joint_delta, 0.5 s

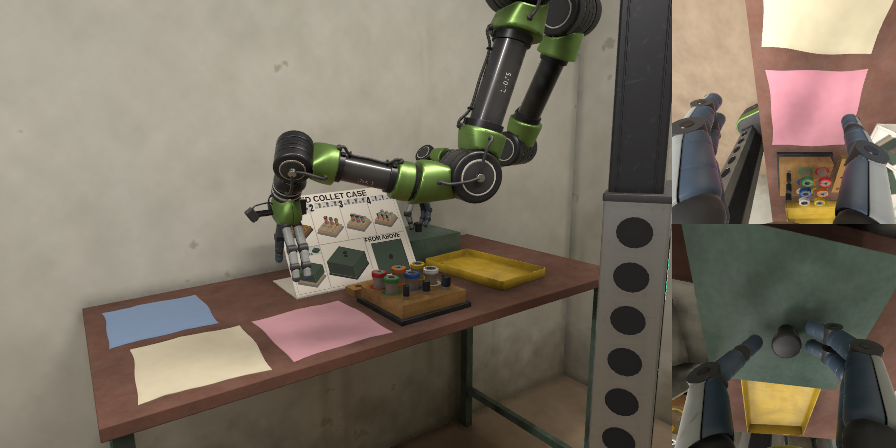R joints 20 18 72 40 -95 83, 562 -318 115, 0 0 -100, -20 -98 0, 47, tips 0 -33 146, 12 32 147, -12 31 147. L joints 43 11 95 38 -93 111, 466 492 193, 0 0 -100, 85 -53 0, 126, tips 0 75 145, 12 -74 147, -12 -74 147. Torso joints 832. Base. Camera -179 1237 474, 56 -80 -20, -82 -57 -4

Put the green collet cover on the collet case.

R499500489500510493499t500500500i500499500m500500500 B500500500
